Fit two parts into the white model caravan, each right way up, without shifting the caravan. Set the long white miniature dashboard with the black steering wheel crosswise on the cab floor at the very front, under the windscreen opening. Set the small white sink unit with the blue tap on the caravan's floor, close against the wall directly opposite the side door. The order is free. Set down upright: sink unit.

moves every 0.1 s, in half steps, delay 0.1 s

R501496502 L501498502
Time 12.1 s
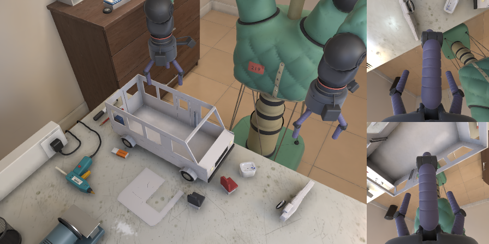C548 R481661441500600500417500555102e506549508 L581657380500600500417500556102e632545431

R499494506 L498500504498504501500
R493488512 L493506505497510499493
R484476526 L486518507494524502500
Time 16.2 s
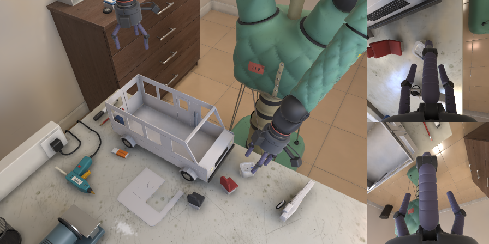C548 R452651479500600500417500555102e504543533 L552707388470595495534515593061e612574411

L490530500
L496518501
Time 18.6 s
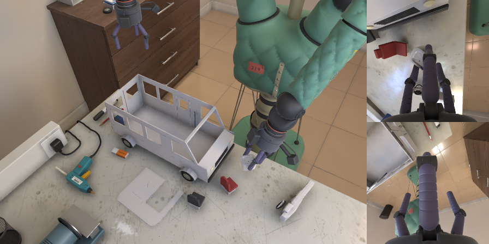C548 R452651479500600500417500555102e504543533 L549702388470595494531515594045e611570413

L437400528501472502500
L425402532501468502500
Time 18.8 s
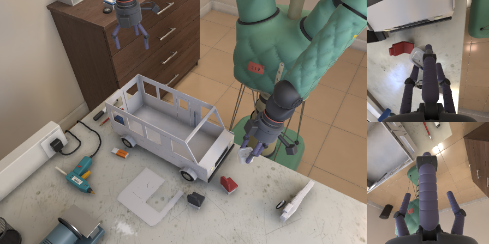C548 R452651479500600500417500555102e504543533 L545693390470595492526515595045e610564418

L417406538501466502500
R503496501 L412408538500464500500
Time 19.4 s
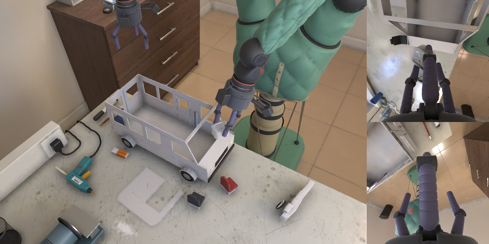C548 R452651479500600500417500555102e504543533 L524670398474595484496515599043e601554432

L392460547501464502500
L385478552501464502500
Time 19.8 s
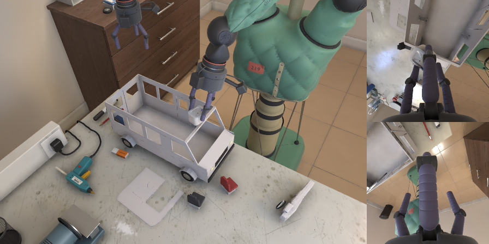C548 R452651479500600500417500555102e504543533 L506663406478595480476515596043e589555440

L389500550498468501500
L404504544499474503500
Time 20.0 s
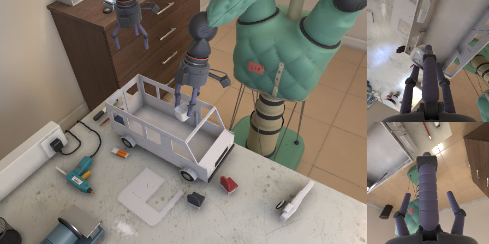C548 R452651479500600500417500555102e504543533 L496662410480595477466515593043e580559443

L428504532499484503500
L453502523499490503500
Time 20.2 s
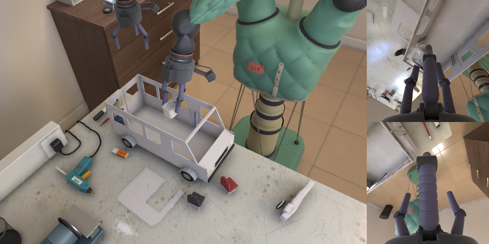C548 R452651479500600500417500555102e504543533 L487663414483595475458515589043e573563447

L475498512
hold
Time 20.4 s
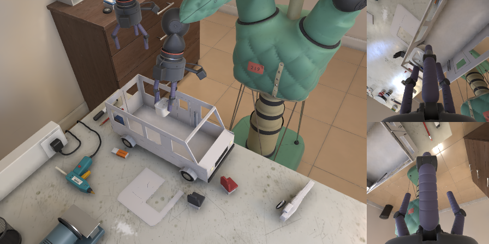C548 R452651479500600500417500555102e504543533 L481663416483595475455515588043e569566448

hold
hold
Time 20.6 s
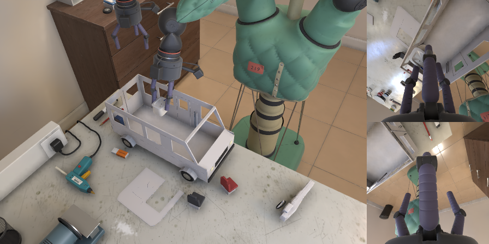C548 R452651479500600500417500555102e504543533 L480663417483595474454515587043e568567449

hold
L502512499
L501528497
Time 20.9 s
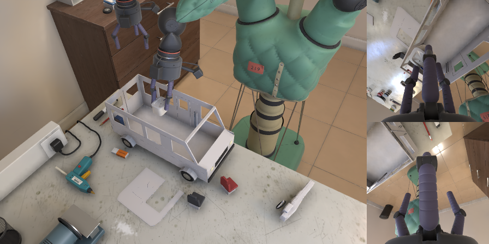C548 R452651479500600500417500555102e504543533 L480664417483595474454515587043e568567449

L498558494
L496582491
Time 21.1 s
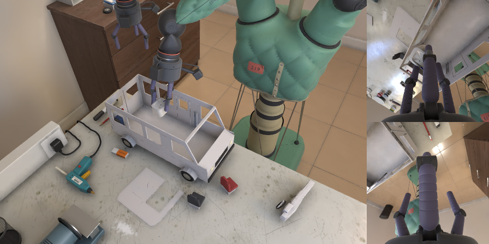C548 R452651479500600500417500555102e504543533 L480665417483595475454515587043e567568449

L494600487500500500500
L495610486e462574480
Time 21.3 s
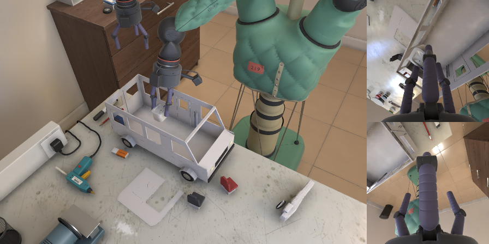C548 R452651479500600500417500555102e504543533 L479672416483595475454515587043e565572448

L494608487
L496606491
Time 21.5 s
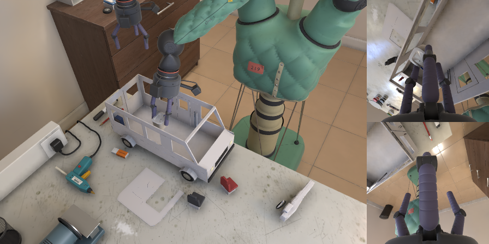C548 R452651479500600500417500555102e504543533 L479679415483595475454515587043e563578446

L497598492
L497586492
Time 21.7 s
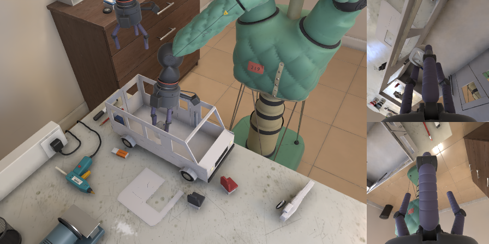C548 R452651479500600500417500555102e504543533 L478690414484595475454515587043e560584445

L498566494
L501548497
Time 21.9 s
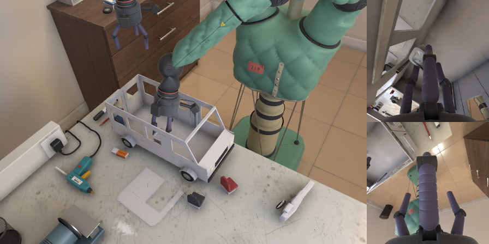C548 R452651479500600500417500555102e504543533 L477697413483595475454515587043e558590444

L502530499
L503518501
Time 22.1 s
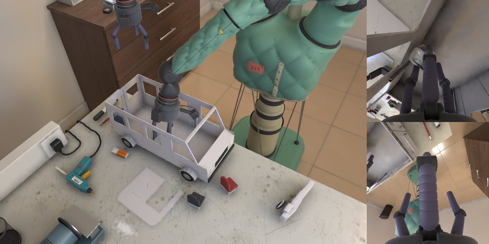C548 R452651479500600500417500555102e504543533 L477703412483595475454515588043e557594444

hold
L503502501
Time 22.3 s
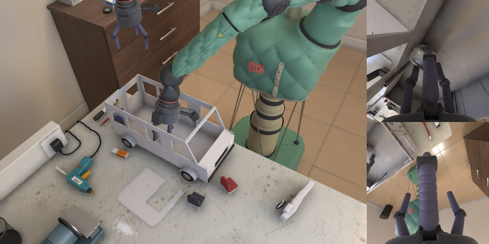C548 R452651479500600500417500555102e504543533 L477705412483595475454515587043e557596444

hold
hold
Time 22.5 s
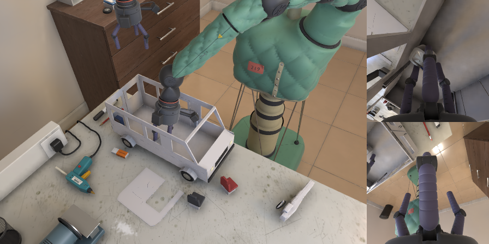C548 R452651479500600500417500555102e504543533 L477706412483595475454515587043e557596444

hold
L503496501500498500514
hold
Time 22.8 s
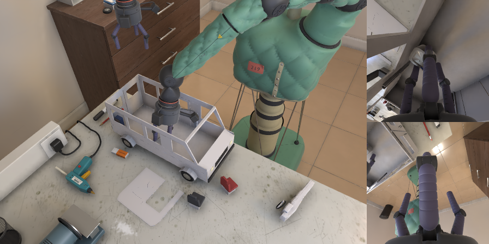C548 R452651479500600500417500555102e504543533 L477706412483595475454515587043e557596444

hold
hold
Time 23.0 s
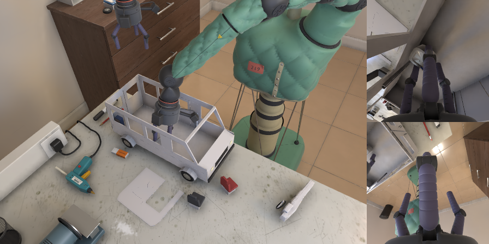C548 R452651479500600500417500555102e504543533 L477706412483595475453515587048e556596444

hold
hold
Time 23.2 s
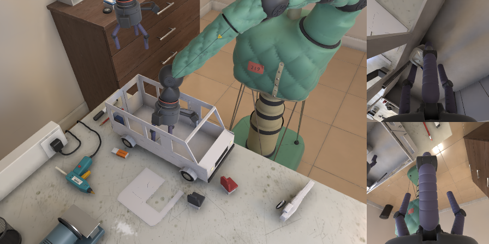C548 R452651479500600500417500555102e504543533 L477706412483595474453515587057e556596444

hold
L505488504
L506476505
L510454510
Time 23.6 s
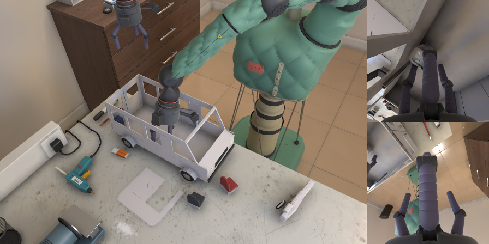C548 R452651479500600500417500555102e504543533 L477706412483595475453515587057e556596444

L512432514
L513406515
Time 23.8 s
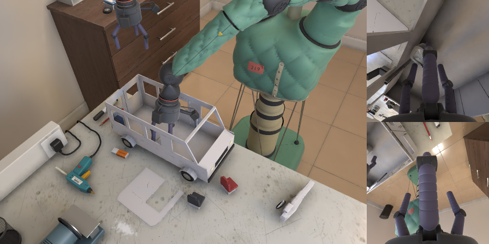C548 R452651479500600500417500555102e504543533 L477703413483595474453515587057e557593444

L514388517
L513376515
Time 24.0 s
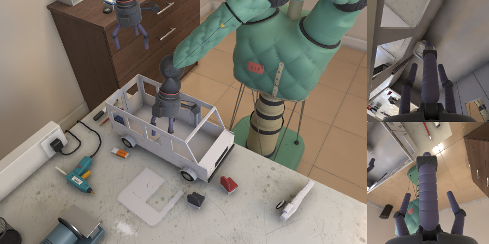C548 R452651479500600500417500555102e504543533 L478697414483595474453515587057e559588445

L513370515
L513370515
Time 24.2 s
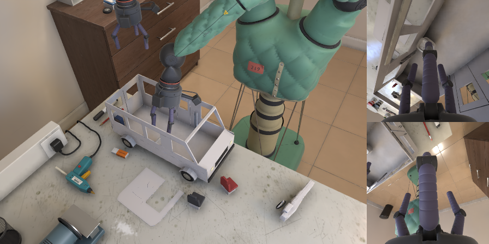C548 R452651479500600500417500555102e504543533 L479687416483595474453515587057e561580446

L512376514
L511400512
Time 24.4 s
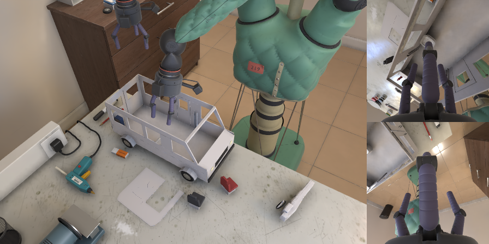C548 R452651479500600500417500555102e504543533 L480676417483595474453515587057e564573448

L508428509
L507460507
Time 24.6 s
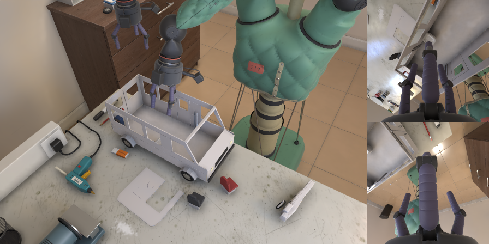C548 R452651479500600500417500555102e504543533 L480667418483595474453515587057e567568449

L504478502
hold
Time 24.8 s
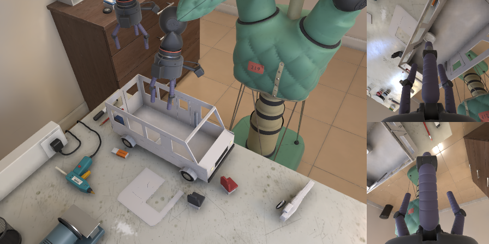C548 R452651479500600500417500555102e504543533 L481664418483595474453515587057e568565450

hold
hold
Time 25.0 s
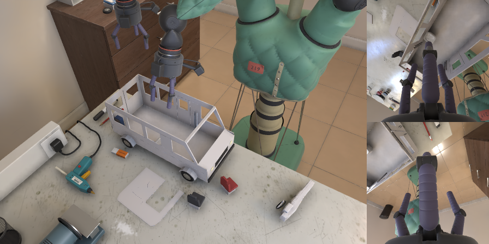C548 R452651479500600500417500555102e504543533 L481662418483595474453515587057e568565450

hold
L513498494500494500500
L527498486502484499500
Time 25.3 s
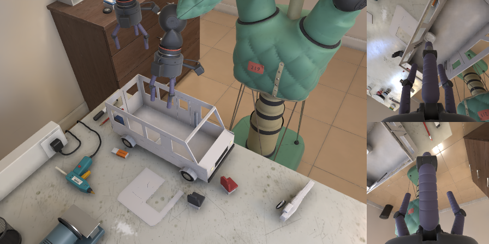C548 R452651479500600500417500555102e504543533 L481662418483595474453515587057e568565450

L553498471503468498500
L576496458506452498497
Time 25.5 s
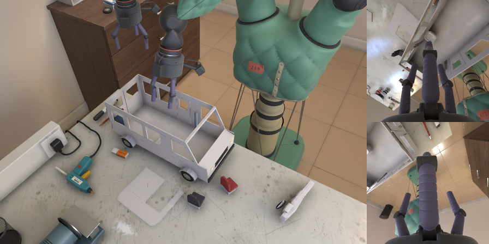C548 R452651479500600500417500555102e504543533 L482662418484595474451515586057e569565449

L598496445508438497500
L610498437509428499500
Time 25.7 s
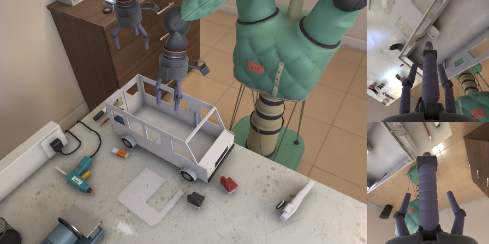C548 R452651479500600500417500555102e504543533 L487662414488596474441514579057e571564447

L615504434511424498500
L615510434511422498500
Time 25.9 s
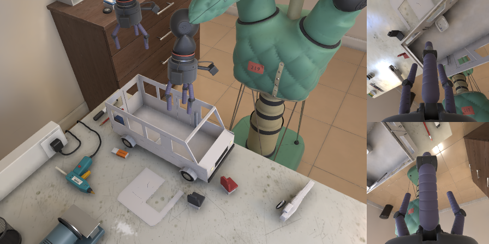C548 R452651479500600500417500555102e504543533 L496663409493597475426512566057e575562444

L616522435511420498500
L614530437510420500500
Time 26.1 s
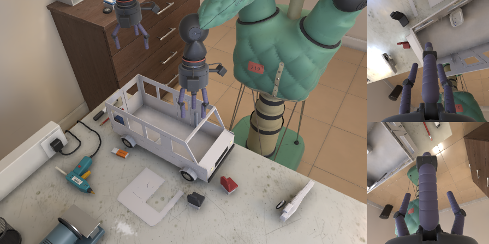C548 R452651479500600500417500555102e504543533 L505663404499597477413511549054e579561441

L614536437509420503500
L615540438509420503497
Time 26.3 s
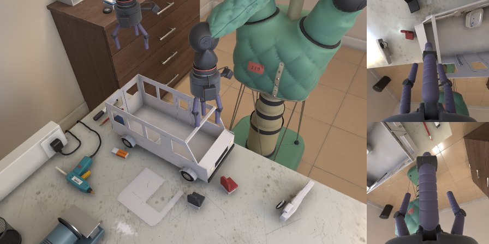C548 R452651479500600500417500555102e504543533 L515666398504598480404510528054e583561437

L614540437508420504500
L614542437508418504500
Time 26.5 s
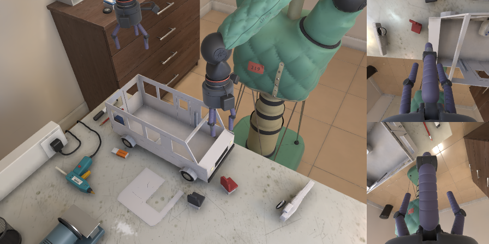C548 R452651479500600500417500555102e504543533 L522669394506598483401508511052e588562432

L614542437507418507500
L614544437507418507500
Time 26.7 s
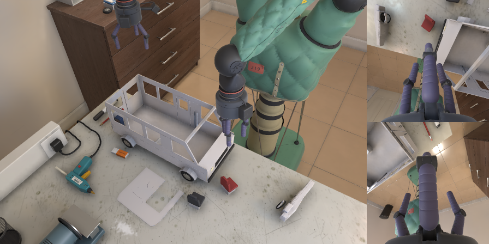C548 R452651479500600500417500555102e504543533 L533673388509599489402507482051e593563428

L613542435506420508500
L613542435504420509497
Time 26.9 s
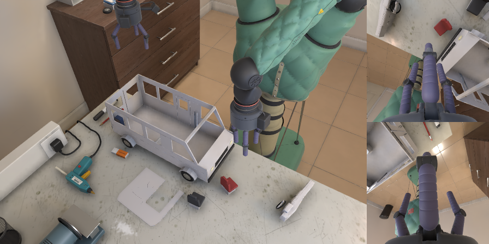C548 R452651479500600500417500555102e504543533 L543677382509599493409505459051e598565424

L611544436504420509500
L607546437502420511496
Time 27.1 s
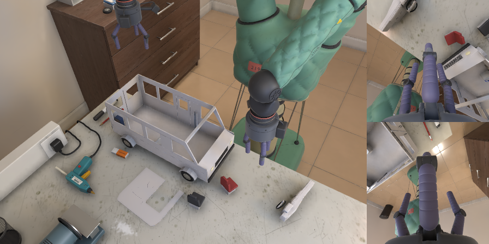C548 R452651479500600500417500555102e504543533 L549680378508600496417504444051e604566420

L602554440501424509500
L594562446500430507500
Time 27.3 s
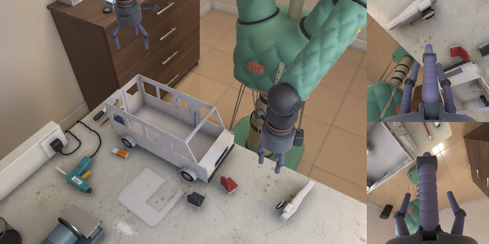C548 R452651479500600500417500555102e504543533 L561685371505600499437503423047e610568416

L584568452499442506500e541544457
L572566460499456506500
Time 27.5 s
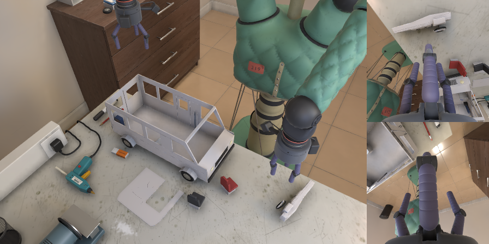C548 R452651479500600500417500555102e504543533 L569690367503600500454502411047e614571413

L555552470498472504500
L537536480
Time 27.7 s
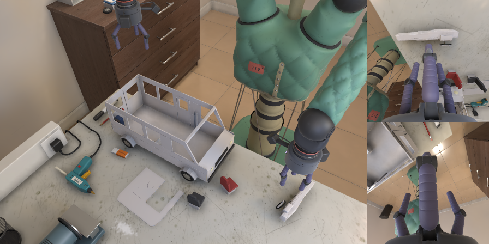C548 R452651479500600500417500555102e504543533 L575696363501600501468501405047e618575410

L520518491498494501500
L509508496
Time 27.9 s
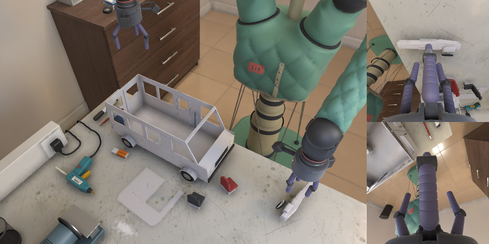C548 R453651479500600500417500555102e504543533 L579700361500600500473500404047e620577408

hold
hold
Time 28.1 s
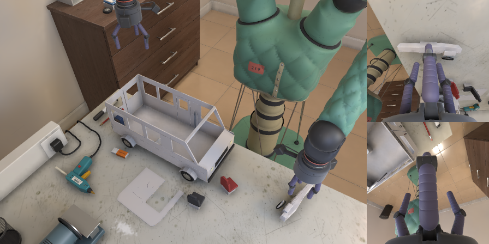C548 R453651479500600500417500555102e504543533 L580701360500600500474500403047e620578408

hold
L501502502
L498508501
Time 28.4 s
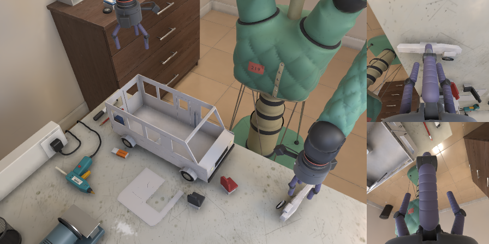C548 R452651479500600500417500555102e504543533 L580701360500600500474500403047e620578408

L498520501
L497532499
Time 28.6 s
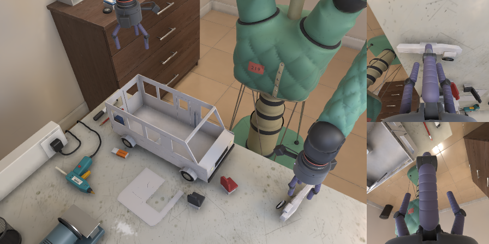C548 R452651479500600500417500555102e504543533 L580702360500600500474500403047e620579408

L498542501
L500544500500500500497
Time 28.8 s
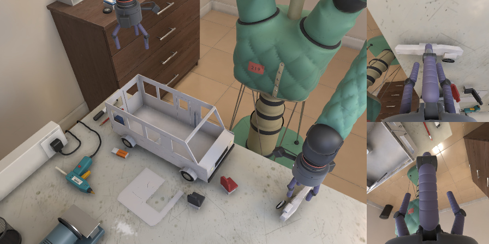C548 R452651479500600500417500555102e504543533 L579704360500600500474500403047e619581407

L501538502
L503526501
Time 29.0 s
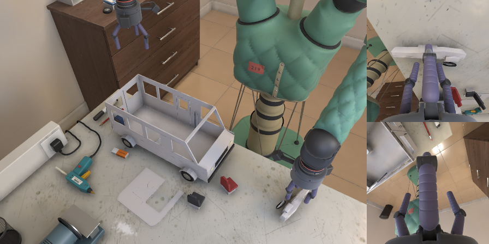C548 R452651479500600500417500555102e504543533 L579708360500600500474500403047e618584406

L501514502
hold
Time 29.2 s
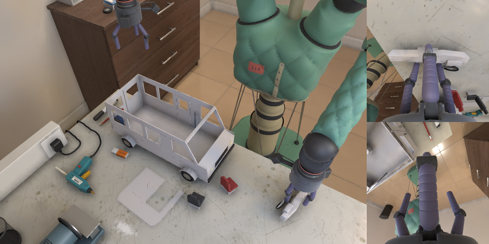C548 R452651479500600500417500555102e504543533 L579711360500600500474501403045e618586405

hold
L501498502500500500485
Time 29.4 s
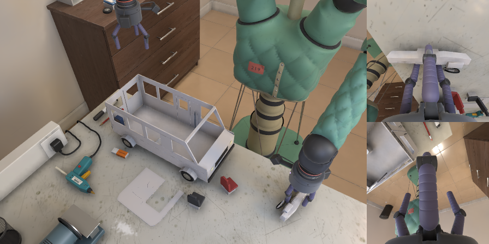C548 R452651479500600500417500555102e504543533 L579712360500600500474500403044e618587405

hold
hold
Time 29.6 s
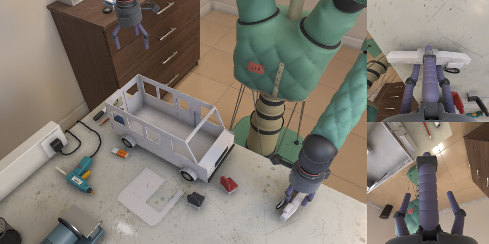C548 R452651479500600500417500555102e504543533 L579712360500600500474500403038e618587405

hold
L501496502498500501490
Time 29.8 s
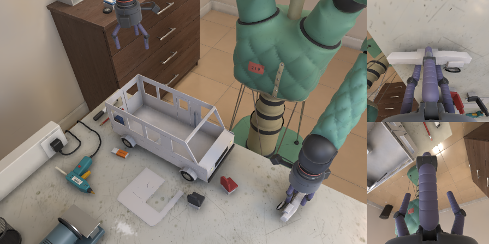C548 R452651479500600500417500555102e504543533 L579712360500600500474500403036e618587405

L501496502498500501490
L501496502500500500490
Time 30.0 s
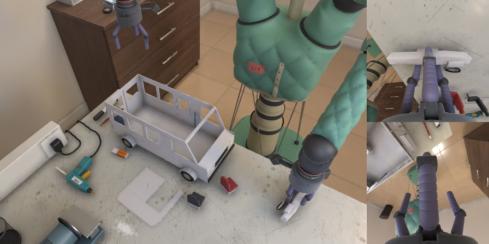C548 R452651479500600500417500555102e504543533 L579712360500600500474500403035e618587405

hold
hold
